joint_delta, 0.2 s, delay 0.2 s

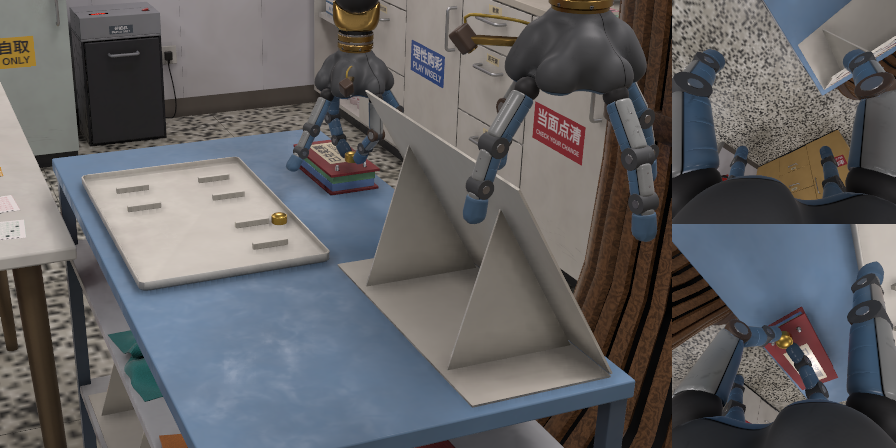R joints 84 58 -137 113 38 -68 137, 399 -317 70, 1 0 -100, 12 -99 0, 18, tips 0 -19 177, 125 0 174, 0 19 177, -122 0 174. L joints -30 51 83 102 -52 -103 26, 612 451 299, 0 0 -100, 0 -100 0, 195, tips 0 110 179, 110 0 179, 0 -110 179, -110 0 179. Torso joints 666. Base. Camera 1330 1234 689, -46 -80 -38, -87 50 1

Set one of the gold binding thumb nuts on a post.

R519510472518491505493485t500515491i505500497m500477486r506500503 L500500500499500501501500 B500500500
